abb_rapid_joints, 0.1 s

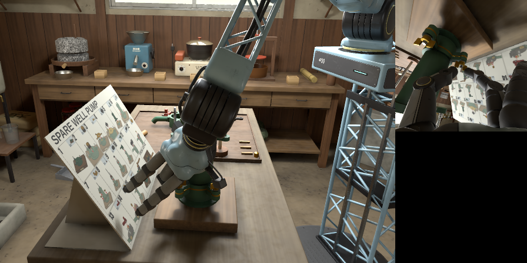R joints -31 64 8 73 -44 69 34, 748 310 1000, 10 -59 -80, 89 41 -19, 13, tips 0 -20 176, 30 122 159, 0 17 177, -30 119 162. Torso joints 707. Base. Camera 859 985 1392, -21 -90 -37, -98 22 2
MoveAbsJ [-30.8,64.0,8.3,73.5,-43.7,69.0,33.7], vmax, fine, tool0;
g_MoveTo 13.1;
Set_thumb [0.0,-19.6,175.6];
Set_index [30.3,122.1,159.3];
Set_middle [0.0,16.8,177.2];
Set_ring [-30.3,118.9,162.0];
Set_torso [707.1];
Set_base [0.0,0.0,0.0];

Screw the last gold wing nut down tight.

MoveAbsJ [-30.7,66.2,7.9,70.1,-40.9,71.5,36.5], vmax, fine, tool0;
g_MoveTo 13.6;
Set_thumb [0.0,-19.5,175.3];
Set_index [30.3,126.1,155.4];
Set_middle [0.0,18.0,177.7];
Set_ring [-30.3,124.5,156.4];
Set_base [-0.1,0.0,0.0];
